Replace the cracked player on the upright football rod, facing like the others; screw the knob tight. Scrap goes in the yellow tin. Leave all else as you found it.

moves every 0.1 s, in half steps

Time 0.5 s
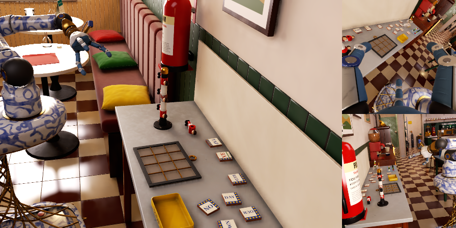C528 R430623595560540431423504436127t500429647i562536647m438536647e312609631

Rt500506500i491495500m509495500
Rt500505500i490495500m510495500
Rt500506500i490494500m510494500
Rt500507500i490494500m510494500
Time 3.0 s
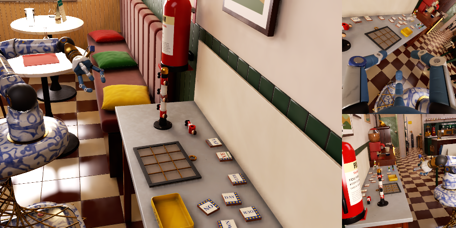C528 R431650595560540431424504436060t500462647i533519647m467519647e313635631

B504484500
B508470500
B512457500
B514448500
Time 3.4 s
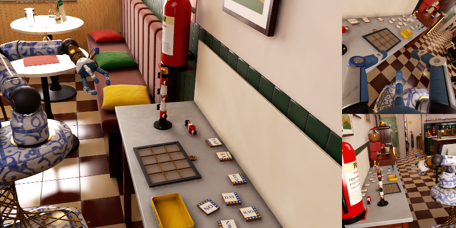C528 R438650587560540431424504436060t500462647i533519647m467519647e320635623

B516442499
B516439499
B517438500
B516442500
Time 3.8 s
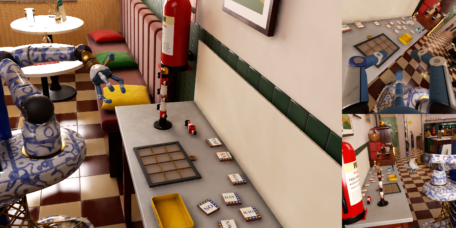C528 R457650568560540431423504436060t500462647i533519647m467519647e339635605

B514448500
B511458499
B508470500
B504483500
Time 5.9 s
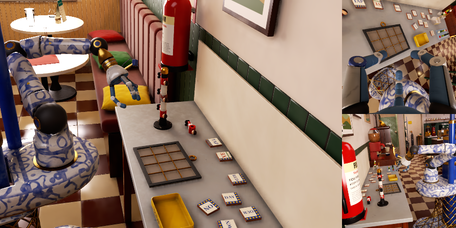C528 R472654567555570455450483415060t500462647i533519647m467519647e357615583

R504494561519444547500e536410452
R503484566523436545500e544406443
R504476568526428540500e553408434
R507464568530422533500e563410427
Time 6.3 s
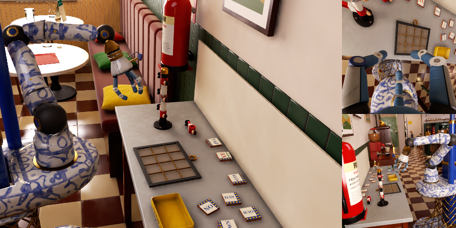C528 R472652581541590488498488401060t500462647i533519647m467519647e366596572

R510452563537418528500e571414418
R515430552547444516500e564420401
R518410534553486508500e547434387
R512396521550510508500e537450387
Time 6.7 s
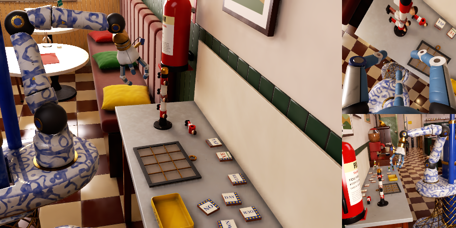C528 R474638593527592530534520408060t500462647i533519647m467519647e379580553

R509396511540516513500e539462398
R515406503532516517500e549470412
R524424497525516520500e561476426
R534444497520518524500e571482440
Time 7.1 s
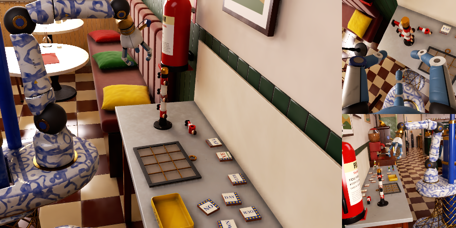C528 R477619595522585549521545413060t500462647i533519647m467519647e389574534

R540462498513520526500e577488459
R545480502508520527500e579494477
R549496507502522526500e579498494
R549510514497522525500e576502509
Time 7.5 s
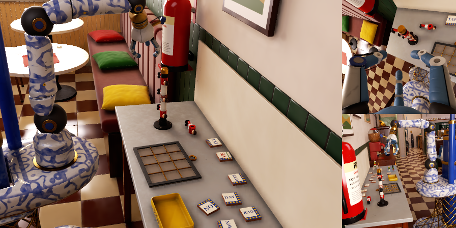C528 R486614596513585551498552415060t500462647i533519647m467519647e405572529

R544520521492522522500e567504522
R541524526489522516500e559508534
R534528528485522514500e551510543
R529528532483520510500e539512549
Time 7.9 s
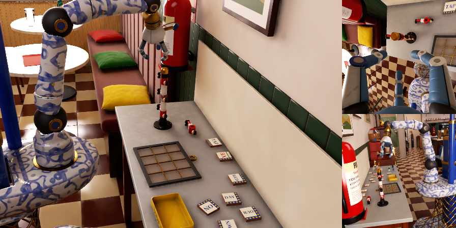C528 R494619600508590543478544413060t500462647i533519647m467519647e418574535

R523526533481520506500e530512552
R516522533482518502500e521514551
R510518534483516500500e512514550
R506514533485514497500e506514548
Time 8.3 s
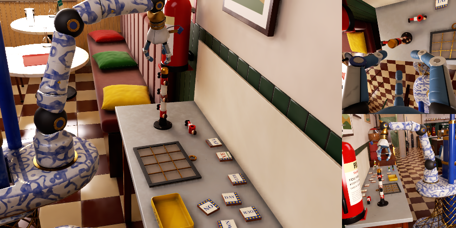C528 R498624607510595530465531412060t500462647i533519647m467519647e424576546

R503510531486514495500e500512542
R499506526487512494500e497512537
R500504522489508495500e497508532
R499502519493506495500e496508527
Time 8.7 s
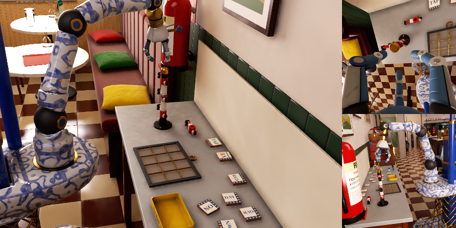C528 R499625612515597520459524412060t500462647i533519647m467519647e424579554

R498500513495506497500
R497500508
hold
R500500500498500499500
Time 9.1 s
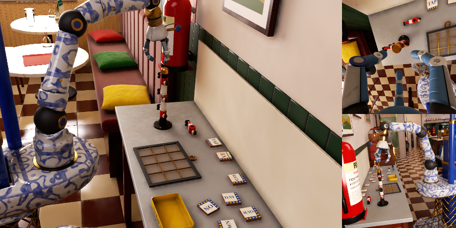C528 R499625614517597517456523413060t500462647i533519647m467519647e423580557

hold
hold
R505508506495500507500t500504500i496498500m504498500
R513516514489500512500t500505500i495497500m505497500
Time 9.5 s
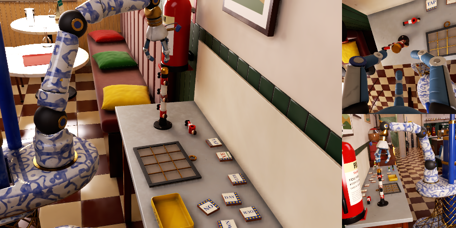C528 R499626614516597515456521413059t500462647i532519647m468519647e424581558

R523526523482500519500t500505500
R523534526478500524500t500505500i496497500m504497500
R520552521484500520500t500504499i494496498m506496498
R511562512489500512500t500513496i482490493m517490493
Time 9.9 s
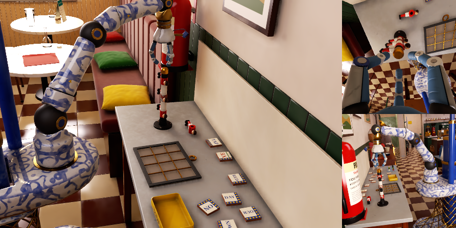C528 R503633619502600502454503411046t500469646i527515647m474515647e438593571

R502554504t500502500i496498499m504498499
R502542501499498502500t500498501i504502501m496502501
R500522500i509505504m491505504
R502510501500500500500t500497501i506504502m494504502
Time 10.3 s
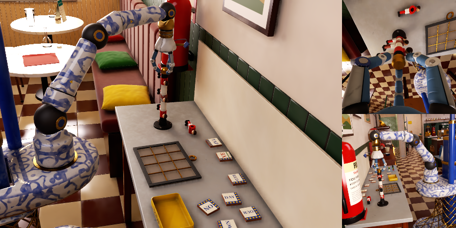C528 R503642619500600500455500411040t500471646i524514646m476514646e438594572

R500500500i502501501m498502501
hold
hold
R500496500t500503500i497499500m502498500
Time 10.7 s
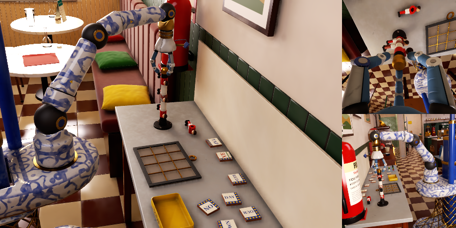C528 R503642619500600500455500411044t500470647i526515647m474515647e438594572

R500494500t500508500i493496500m507495500
R500496500500498500500t500512500i490494500m510494500
R500498500500496500500t500504499i495497498m505497498
R500500500500494500500t500513494i482490491m518490491
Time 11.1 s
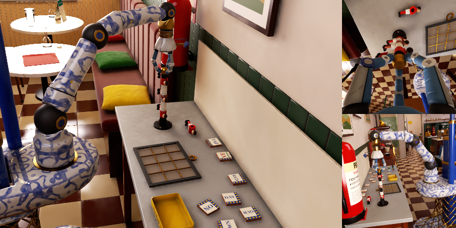C528 R503642619500600500456500410028t500478646i519511646m481511646e439594572

R501500498500490500500t500522488i473484482m527484482
R501498498500476500500t500526486i469482478m532482478
R500498500500464500500t500525486i469482477m532483477
R500496500500452500500i470481477m533484477
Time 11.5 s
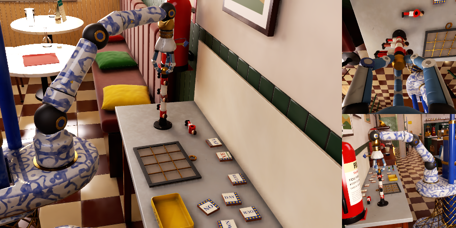C528 R503642619500600500474500403024t500481645i516511645m481508645e439594572

R498496499500444500500t500525485i471479477m534485476
R499496497500442500500i470479476m535485475
R499496497500446500500t500526484i470478475
R501496498500466500500i469478474m536485474
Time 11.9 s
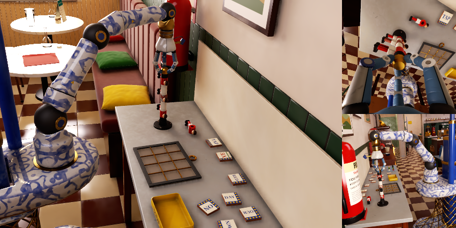C528 R503642619500600500513500401023t500481645i516511645m481508645e440594571

Rt500527484
hold
hold
R501496498501456498500t500524486i471479477m534487477
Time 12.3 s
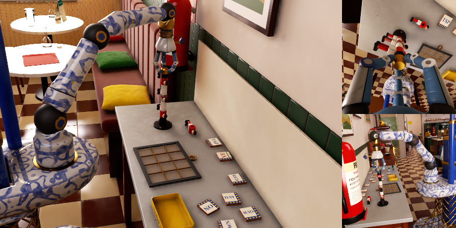C528 R503642619500600500519500402023t500481645i516511645m481508645e440594571

R501496498501412498500t500522488i473480480m532488480
R501496498500392500500t500521488i475481481m531489481
R501496498500390500500t500520489i476481482m530490482
R501498498500390500500t500519490i477482483m529490483
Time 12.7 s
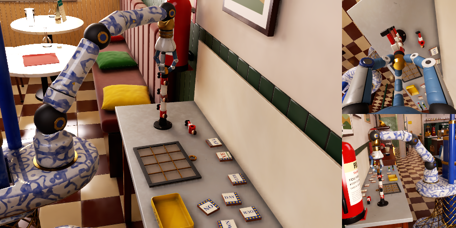C528 R503642619500600500581500442024t500480645i517510645m482509645e441593569

R501498498500388500500i477483484m528490484
R501498498500388500500m527490484
R503498499501388498500m526490485
R503498499501390498500
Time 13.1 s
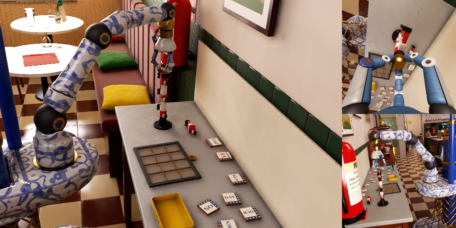C528 R503642619500600500598500518024t500480645i518509645m483509645e443593566

R502498501500390500500t500519491i477484485
R502498501500390500500
R500498500500388500500
R500498500500388500500i476485485m525491486
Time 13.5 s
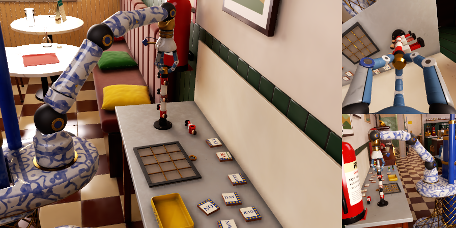C528 R503642619500600500556500583024t500480645i518509646m483510645e445593564

R500498500500390500500
R500498500501390498500m524490486
R500498500501390498500i475485484
R500498500500390500500
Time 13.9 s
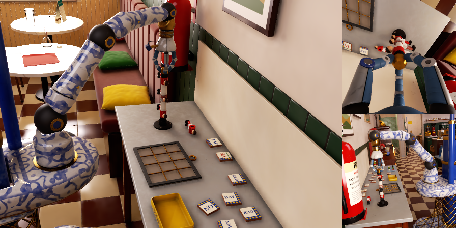C528 R503642619500600500480500598024t500480645i518509646m483510645e447593562

R500498500500390500500
R498498499501390498500
R498498499501390498500
R498498499501388498500
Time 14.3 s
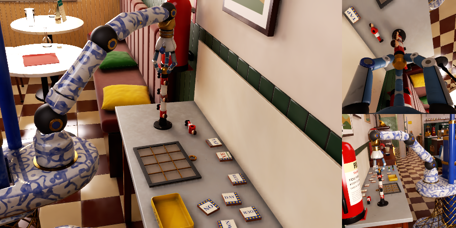C528 R503642619500600500416500555024t500480645i518510646m483510646e449593561

R498498499500388500500
R499498497500390500500
R499498497501390498500
R499498497501390498500
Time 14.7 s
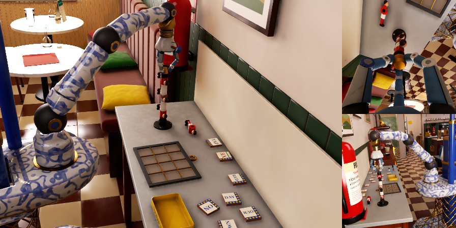C528 R503641620500600500402500478024t500480645i518510646m483510646e451594559

R499498497501396498500
R499498497500434500500
R499498497500474500500
hold
